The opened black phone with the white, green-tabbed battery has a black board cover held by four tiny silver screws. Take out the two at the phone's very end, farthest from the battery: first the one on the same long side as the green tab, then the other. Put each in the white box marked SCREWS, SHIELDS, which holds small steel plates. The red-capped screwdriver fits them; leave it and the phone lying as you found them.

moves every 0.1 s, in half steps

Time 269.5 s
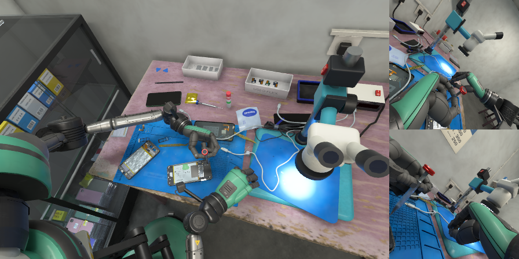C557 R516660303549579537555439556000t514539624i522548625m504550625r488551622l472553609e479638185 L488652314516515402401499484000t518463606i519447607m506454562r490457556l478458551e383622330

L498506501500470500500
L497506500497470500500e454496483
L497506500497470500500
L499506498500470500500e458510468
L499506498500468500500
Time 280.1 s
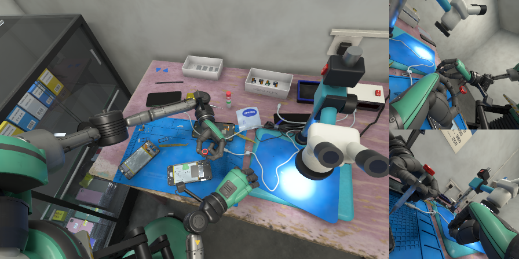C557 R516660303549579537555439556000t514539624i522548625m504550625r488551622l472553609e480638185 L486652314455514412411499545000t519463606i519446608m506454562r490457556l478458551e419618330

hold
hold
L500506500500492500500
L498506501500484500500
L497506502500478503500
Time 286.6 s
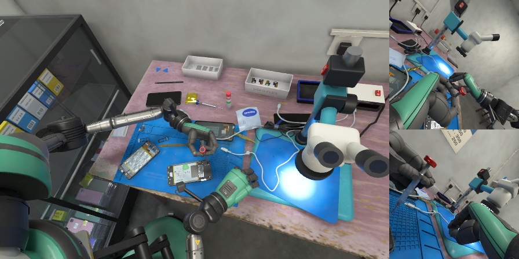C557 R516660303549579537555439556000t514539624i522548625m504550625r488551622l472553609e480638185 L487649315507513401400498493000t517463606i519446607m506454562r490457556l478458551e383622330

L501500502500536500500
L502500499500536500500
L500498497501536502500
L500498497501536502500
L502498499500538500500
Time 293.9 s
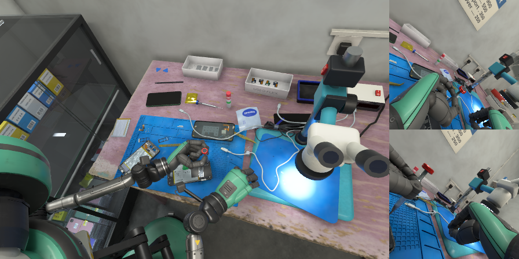C557 R516660303549579537555439556000t514539624i521548625m504550625r488551622l472553609e480638185 L490653317596514478478499403000t519463606i519446607m506454562r490457556l478458551e361635274

L500496500
L500492500
L500488500500508500500
L500488500500518500500
L500490503500528500500
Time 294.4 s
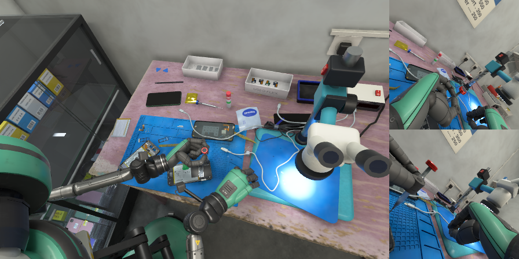C557 R516660303549579537555439556000t514539624i521548625m504550625r488551622l472553609e480638185 L490650317594514469469498405000t518463606i519446607m506454562r490457556l478458551e358634282

L500494503500534500500
L500496500500536500500
L500496500500536500500
L500498500500538500500
L501500502500538500500e514472573
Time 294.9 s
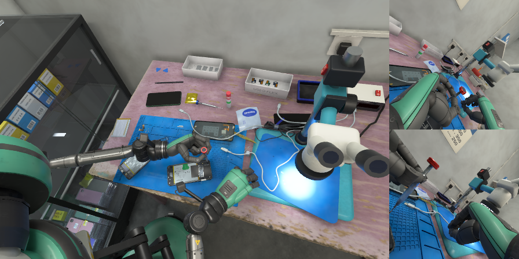C557 R516660303549579537555439556000t514539624i521548625m504550625r488551622l472553609e480638185 L489650316578513439439498421000t518463606i519446607m506454562r490457556l478458551e357627305

L501500502501536502500
Ri501503500 L500500503501536502500e523486547
L500500500500536500500
L500500500500536500500
L500500500501538502500
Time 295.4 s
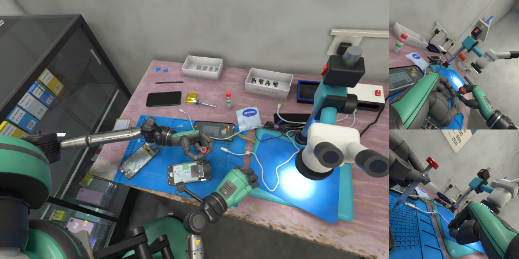C557 R516660303549579537555439556000t514539624i522548625m504550625r488551622l472553609e480638185 L488649315553513416416499446000t518463606i519446607m506454562r490457556l478458551e364623319

L501500502501538502500
L501500502501536502500
Ri500502500 L500500500501536502500
L500498500500536500500
L501498502500536500500
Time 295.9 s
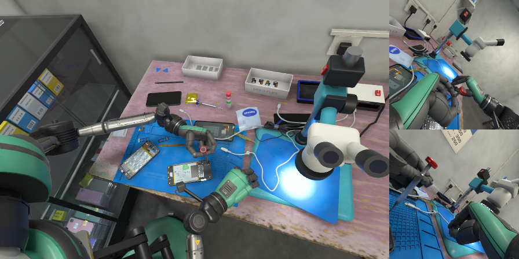C557 R516660303549579537555439556000t514539624i522548625m504550625r488551622l472553609e480638185 L487649315521513403402499479000t518463606i519446607m506454562r490457556l478458551e377622327

L501500502501536502500
L500500500501536502500
L502498499500538500500
L502498499500538500500
L502498499501536502500
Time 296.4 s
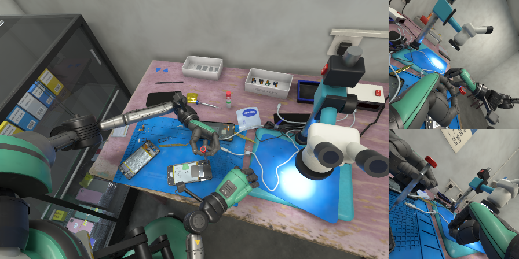C557 R516660303549579537555439556000t514539624i522548625m504550625r488551622l472553609e480638185 L486649315486513402401499513000t518463606i519446607m506454562r490457556l478458551e395622331

L499498498501536502500
L499498498500538500500e575486506
L502500499500536500500
L502500499500528500500
L502502499500520500500
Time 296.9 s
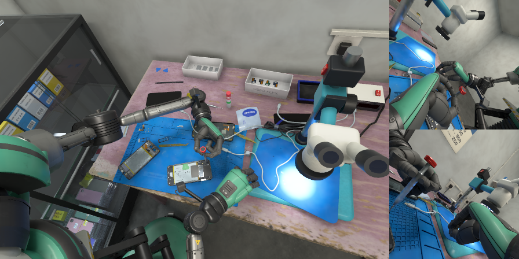C557 R516660303549579537555439556000t514539624i522548625m504550625r488551622l472553609e480638185 L485649315458512410410499543000t518463606i519446607m506454562r490457556l478458551e414619331

L500506500
L497508500
L499506498
L500504500
hold
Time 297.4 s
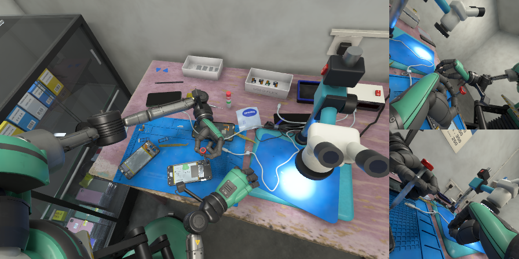C557 R516660303549579537555439556000t514539624i522548625m504550625r488551622l472553609e480638185 L485651315456513411411499545000t518463606i519446607m506454562r490457556l478458551e417619330

hold
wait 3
L502500499
L503500498
L504500499
L504500499
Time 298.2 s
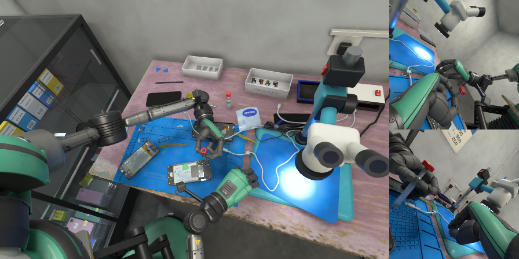C557 R516660303549579537555439556000t514539624i522548625m504550625r488551622l472553609e480638185 L486651315456513411411499545000t518463606i519446607m506454562r490457556l478458551e418619330

hold
L502500499
hold
hold
Ri501503500
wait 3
L499500498
L499502498
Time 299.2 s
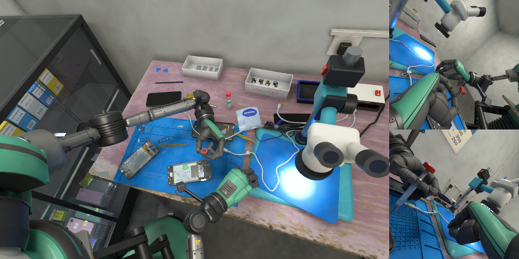C557 R516660303549579537555439556000t514540624i522548625m504550625r488551622l472553609e480638185 L486651314456513411411499545000t518463606i519446607m506454562r490457556l478458551e419619330

Ri500502500
L500502500
hold
L500502500
L500504500503502500500
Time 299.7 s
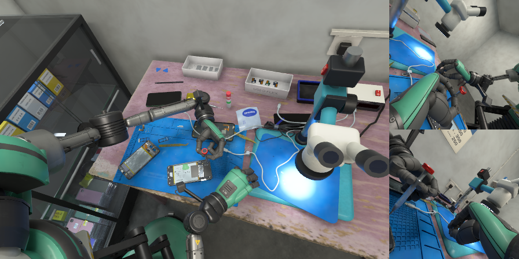C557 R516660303549579537555439556000t514539624i522548625m504550625r488551622l472553609e480638185 L486652315455513411411499545000t518463606i519446607m506454562r490457556l478458551e419619330

L499506498
L499506498502500499500
hold
hold
L500506500501492502500e483500507
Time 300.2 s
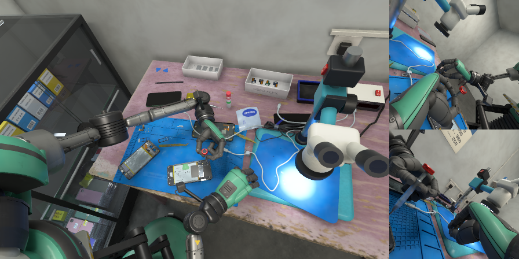C557 R516660303549579537555439556000t514539624i522548625m504550625r488551622l472553609e480638185 L486652314456514411410499545000t519463606i519446607m506454562r490457556l478458551e419619330

L500506500501484502500
L496506501498478501500
L496506501498472501500
L498506501500468500500
L498506501500468500500
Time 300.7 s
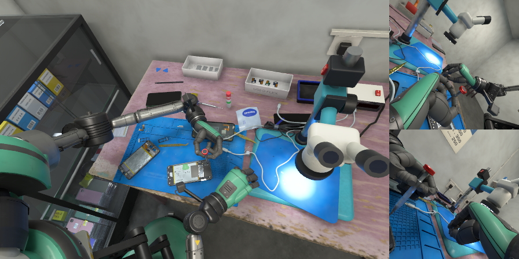C557 R516660303549579537555439556000t514539624i522548625m504550625r488551622l472553609e480638185 L487652314478515404403499522000t519463606i519446607m506454562r490457556l478458551e405621332

L498506501498470501500
L497506502498470501500t500485492
L498506501498470501500
L497506500498470501500
L497506500500468500500e442496494
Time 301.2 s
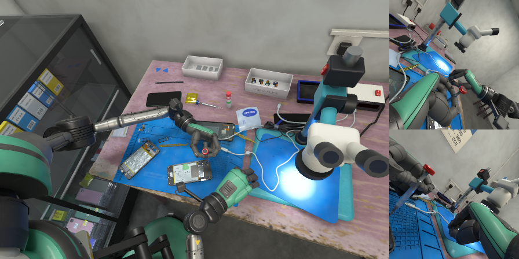C557 R516660303549579537555439556000t514539624i522548625m504550625r488551622l472553609e480638185 L488652314505514401400499495000t519463606i519446607m506454562r490457556l478458551e390622331

L497506500500468500500
L497506500498470501500
L498506501498470501500
L498506501498470501500
L497506500497468500500
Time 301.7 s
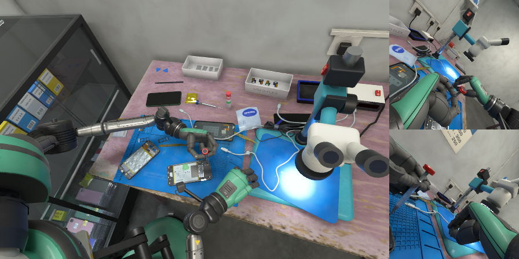C557 R516660303549579537555439556000t514539624i522548625m504550625r488551622l472553609e480638185 L488652315532514406405499468000t518463606i519446607m506454562r490457556l478458551e376621328

L499506498499468498500
L499506498500470500500e461516462
L497506500500470500500
L498506501500470500500
L498506501497470500500
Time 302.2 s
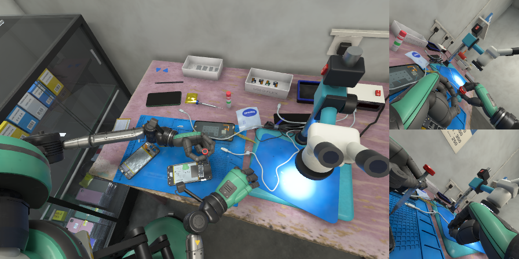C557 R516660303549579537555439556000t514539624i522548625m504550625r488551622l472553609e480638185 L489652315556515419418499443000t518463606i519446607m506454562r490457556l478458551e366624319

L497506500497468500500
L497506500500468500500
L499506498500470500500
L500506500499470498500
L498506501499468498500
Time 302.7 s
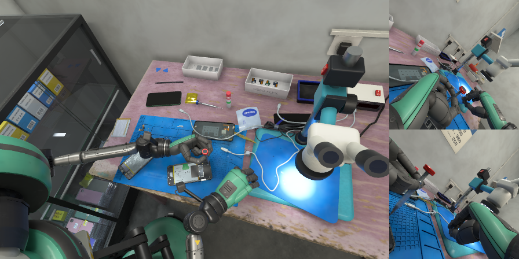C557 R516660303549579537555439556000t514539624i522548625m504550625r488551622l472553609e480638185 L489653316577514438437499422000t518463606i519446607m506454562r490457556l478458551e359627307

L498506501498468501500
L498506501498470501500
L499506498500470500500
L497506500500468500500
L498506501500468500500
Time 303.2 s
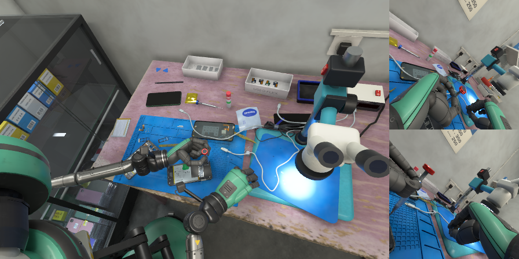C557 R516660303549579537555439556000t514539624i522548625m504550625r488551622l472553609e480638185 L490653316591514462461499408000t518463606i519446607m506454562r490457556l478458551e358632291

L498506501497470500500
L498506501497474500500
L498506501500480500500
L500506503500488500500
hold
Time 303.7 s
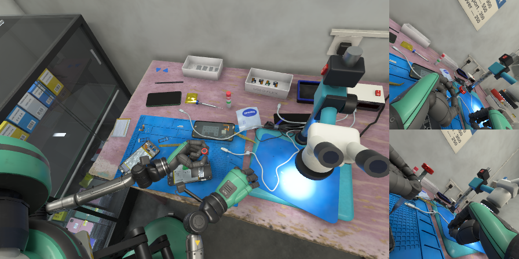C557 R516660303549579537555439556000t514539624i522548625m504550625r488551622l472553609e480638185 L490653317597514478478499403000t518463606i519446607m506454562r490457556l478458551e361635273

hold
L500506500
hold
L500502500
L498500501
L498496501
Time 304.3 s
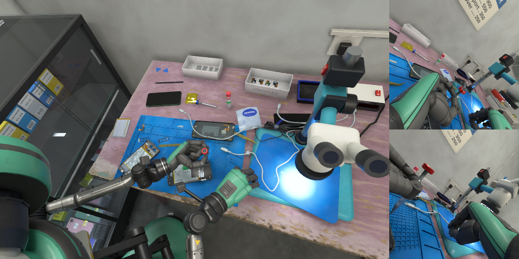C557 R516660303549579537555439556000t514539624i522548625m504550625r488551622l472553609e480638185 L490653317597514478478499402000t518463606i519446607m506454562r490457556l478458551e361635273

L500492500500502500500
L500488500500508500500
L501488502500516500500
L501490502500528500500
Ri500502500 L500494500500534500500
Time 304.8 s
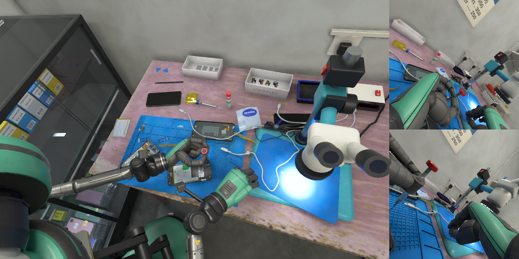C557 R516660303549579537555439556000t514539624i522548625m504550625r488551622l472553609e480638185 L490650317593514466466499406000t516463606i519446607m506454562r490457556l478458551e357632288

L500496500500536500500
L501498502500538500500
L501498502500538500500e507470580
L500500500501536502500
L500500500501536502500
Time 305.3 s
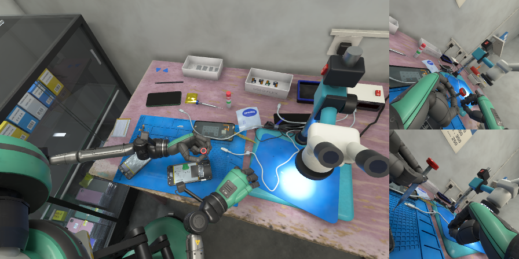C557 R516660303549579537555439556000t514539624i521548625m504550625r488551622l472553609e480638185 L489650316576514437436499423000t516463606i519446607m506454562r490457556l478458551e358625310

L501500502500538500500
L501500502500538500500e529494538
L498500501501536502500
L500500500501536502500
L501500502501536502500
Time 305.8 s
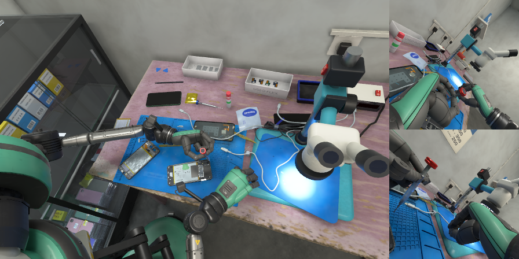C557 R516660303549579537555439556000t514539624i521548625m504550625r488551622l472553609e480638185 L488649315550513414414499450000t516463606i519446607m506454562r490457556l478458551e366622321

L501500502498536501500
L500498500498536501500
L500498500501538502500
L501500502503538500500
L503500500500536500500
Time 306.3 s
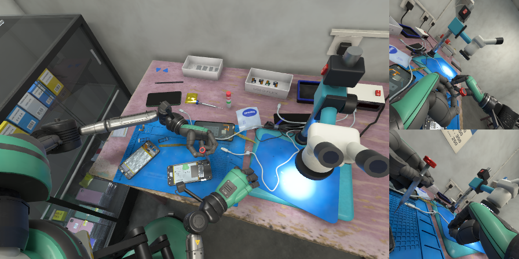C557 R516660303549579537555439556000t514539624i521548625m504550625r488551622l472553609e480638185 L487649315517513402402498483000t516463606i519446607m506454562r490457556l478458551e380622329

L502498499500536500500
L502498499501536502500
L502498499501536502500
Ri501503500 L500500497500536500500
L500500500500538500500
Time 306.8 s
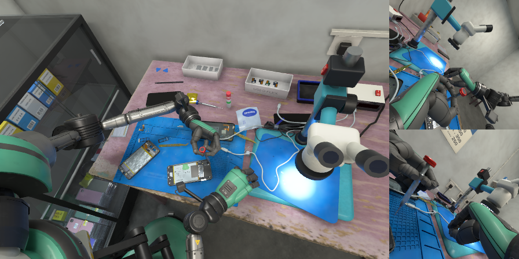C557 R516660303549579537555439556000t514539624i522548625m504550625r488551622l472553609e480638185 L486649315483513402401498517000t516463606i519446607m506454562r490457556l478458551e399622331

L502498499500538500500
L502498499501536502500e574480504
L499500498503528500500
L500502500502520499500
L499506498
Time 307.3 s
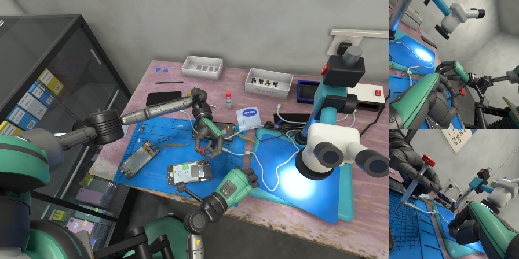C557 R516660303549579537555439556000t514540624i522548625m504550625r488551622l472553609e480638185 L485649315456513411410498544000t516463606i519446607m506454562r490457556l478458551e416619331

Ri500502500 L500508500t504485492
L500508500
hold
hold
hold
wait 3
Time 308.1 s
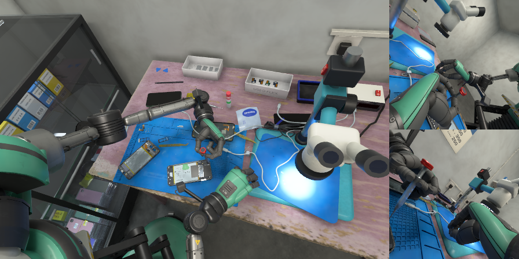C557 R516660303549579537555439556000t514539624i522548625m504550625r488551622l472553609e480638185 L485651315455513411411499545000t517463606i519446607m506454562r490457556l478458551e418619331

L497502500
L496502501
L497502502
L497500502
hold
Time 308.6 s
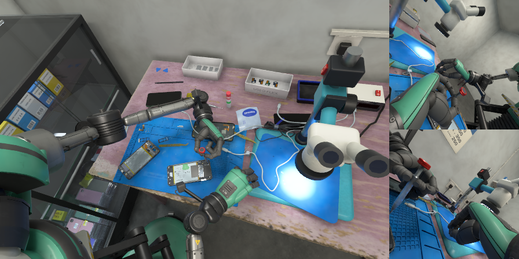C557 R516660303549579537555439556000t514539624i522548625m504550625r488551622l472553609e480638185 L485651315455513411411499545000t517463606i519446607m506454562r490457556l478458551e417619331

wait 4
L502500499
hold
L502500499
L502502499
hold
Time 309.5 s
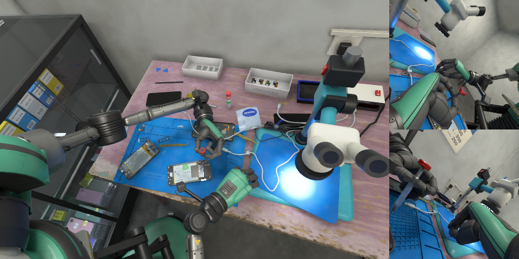C557 R516660303549579537555439556000t514539624i522548625m504550625r488551622l472553609e480638185 L485651315455513411411499545000t517463606i519446607m506454562r490457556l478458551e418619331

L500502500
L500502500
L500504500
L503504498
L507504495503500500500
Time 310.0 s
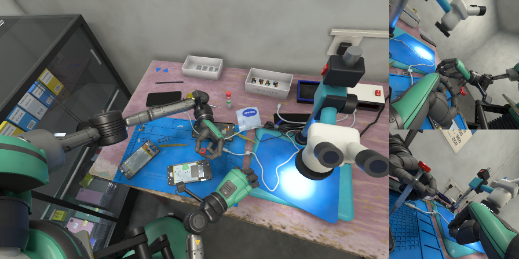C557 R516660303549579537555439556000t514539624i522548625m504550625r488551622l472553609e480638185 L485652315456513411411499545000t518463606i519447607m506454562r490457556l478458551e419619330

Ri500503500
hold
hold
L499500498
L499498498
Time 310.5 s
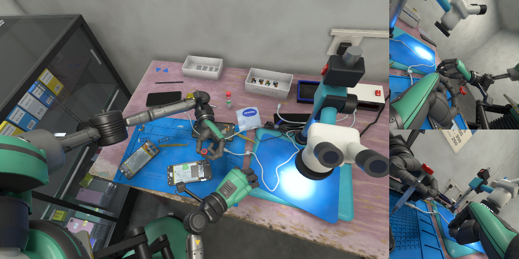C557 R516660303549579537555439556000t514539624i521548625m504550625r488551622l472553609e480638185 L486652314455514412411498545000t518463606i519447607m506454562r490457556l478458551e419619330

L500494500500500500500
L500492500
L500494500498500501500
L501496502
L501498502497500500500
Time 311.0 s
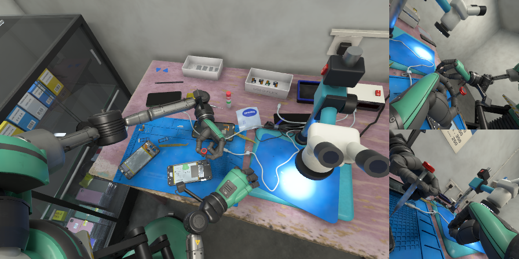C557 R516660303549579537555439556000t514539624i521548625m504550625r488551622l472553609e480638185 L486651314455513412411498545000t518463606i519446607m506454562r490457556l478458551e418619331

L500500500
hold
L500500500
hold
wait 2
L498500501
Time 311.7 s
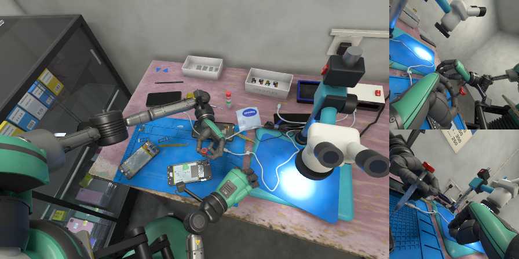C557 R516660303549579537555439556000t514539624i521549625m504550625r488551622l472553609e480638185 L486651315455513411411499545000t518463606i519446607m506454562r490457556l478458551e419619330

L496500501
L496498501
L497498502
hold
Lt503484491i503515490
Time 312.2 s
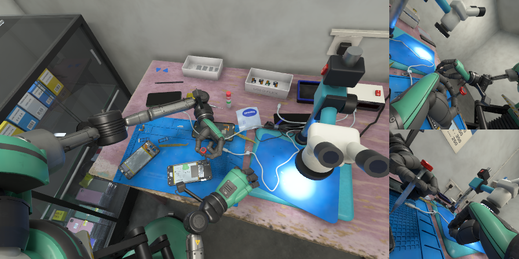C557 R516660303549579537555439556000t514539624i521549625m504550625r488551622l472553609e480638185 L485651315455513411411499545000t518463606i519446607m506454562r490457556l478458551e418619330

hold
hold
hold
L499500498
hold
L500502500
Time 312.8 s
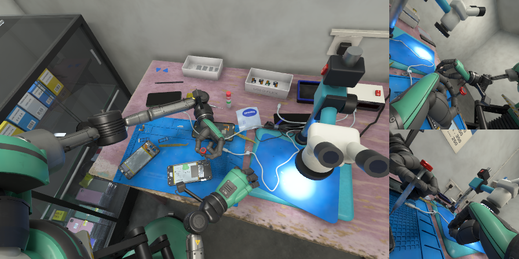C557 R516660303549579537555439556000t514540624i521549625m504550625r488551622l472553609e480638185 L485651315455513411411499545000t518463606i519446607m506454562r490457556l478458551e418619330

Ri501502500 L500502500
hold
L499502498
L500504500
L500504500
L503504498503500500500
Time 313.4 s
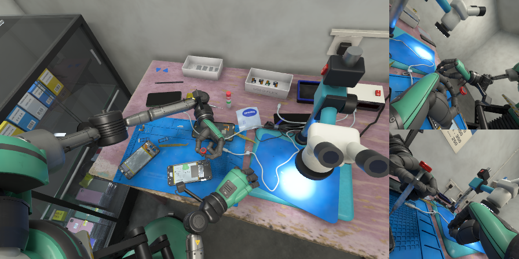C557 R516660303549579537555439556000t514540624i522548625m504550625r488551622l472553609e480638185 L485652315455513411411499545000t518463606i519446607m506454562r490457556l478458551e419619330

L504506495
hold
hold
hold
L500506500500494500500
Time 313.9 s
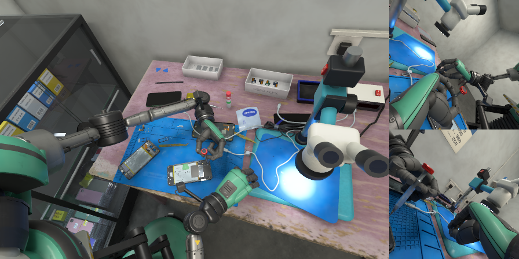C557 R516660303549579537555439556000t514540624i522548625m504550625r488551622l472553609e480638185 L486652314456514411410499544000t519463606i519446607m506454562r490457556l478458551e419619330

L500506500500484500500
L498506501500476500500
L496506501500472500500e438508509
L498506501500470503500
L498506501498470501500
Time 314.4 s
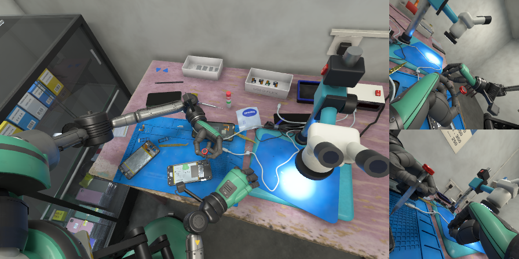C557 R516660303549579537555439556000t514540624i522548625m504550625r488551622l472553609e480638185 L487652314477514404403499523000t519463606i519446607m506454562r490457556l478458551e406621332

L497506500500470500500
Ri500502500 L497504500500470500500
L498506501498468501500
L498506501498468501500
L497506500498470501500
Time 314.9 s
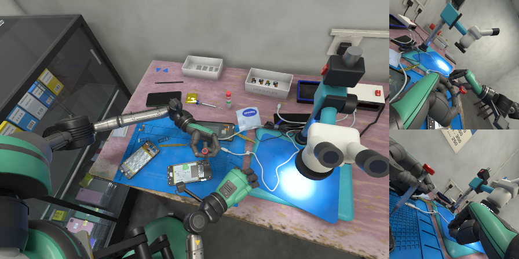C557 R516660303549579537555439556000t514539624i522548625m504550625r488551622l472553609e480638185 L488652314505514401400499495000t519463606i519446607m506454562r490457556l478458551e389622331

L497506500500470500500
L497506500500470500500
L497506500498470501500e450496488
L497506500498468501500
L500506500500468500500
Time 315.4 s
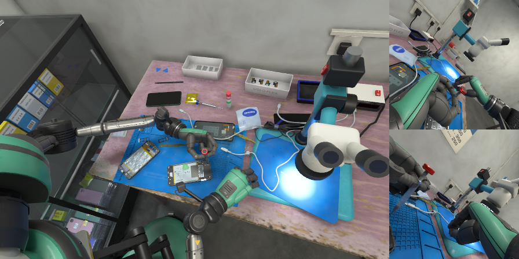C557 R516660303549579537555439556000t514539624i522548625m504550625r488551622l472553609e480638185 L488652315532514406406499467000t519463606i519446607m506454562r490457556l478458551e376621328

L499506498499470498500
L499506498499470498500e463518458
L497506500498470501500
L498504501498470501500
L500504500499468498500
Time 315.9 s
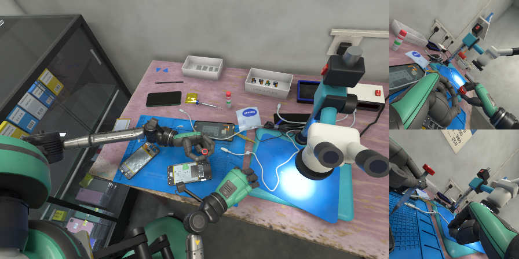C557 R516660303549579537555439556000t514539624i522548625m504550625r488551622l472553609e480638185 L489652315556514419418499443000t519463606i519446607m506454562r490457556l478458551e366623319

L499506498499468498500
L497506500500470500500
L497504500500470500500
L498504501498468501500
L500506500498468501500
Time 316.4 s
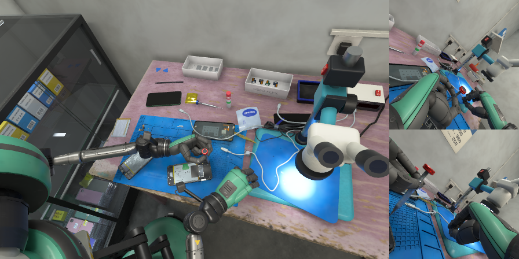C557 R516660303549579537555439556000t514539624i522548625m504550625r488551622l472553609e480638185 L489653316577514438437498422000t519463606i519446607m506454562r490457556l478458551e359627308

L499506498499470498500
L497504500499470498500
L498504501500470500500
L498506501500468500500
L498506501500468500500
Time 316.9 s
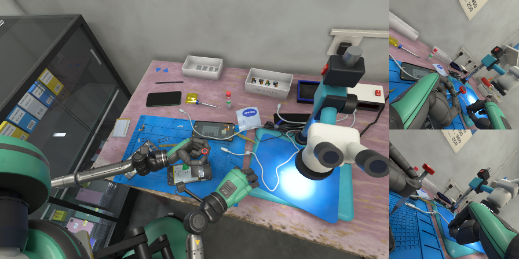C557 R516660303549579537555439556000t514539624i522548625m504550625r488551622l472553609e480638185 L490653317591514462461499408000t519463606i519446607m506454562r490457556l478458551e358632291

L498504501498470501500
L500504500498474501500
L500506500500480500500
L500506500500488500500
hold
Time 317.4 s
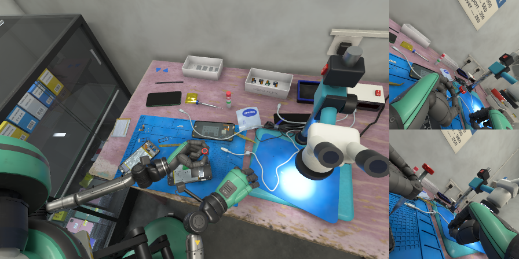C557 R516660303549579537555439556000t514539624i522548625m504550625r488551622l472553609e480638185 L490653317596514478478499403000t519463606i519446607m506454562r490457556l478458551e361635274

hold
Lt500484491
hold
hold
hold
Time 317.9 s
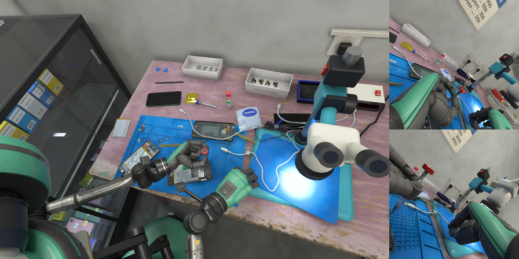C557 R516660303549579537555439556000t514539624i522548625m504550625r488551622l472553609e480638185 L490653317597514478478499402000t519463606i519446607m506454562r490457556l478458551e361635273

hold
Ri500503500
hold
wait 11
L498502501
L498498501
